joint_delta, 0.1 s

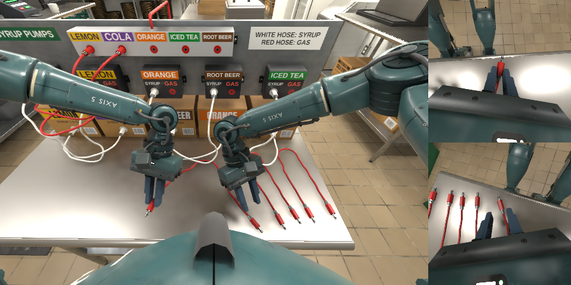R joints 98 13 -124 95 -58 84 39, 323 -98 70, -50 -30 -82, -51 86 -1, 30. L joints 108 26 -128 106 -54 80 44, 313 151 108, -53 16 -83, 30 96 0, 14. Torso joints 352. Base. Head 0 46. Camera 110 0 521, 70 0 -72, 0 -100 0

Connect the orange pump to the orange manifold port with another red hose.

R487499485527464470503500 L500500500500500500500486 B500500500 E500500
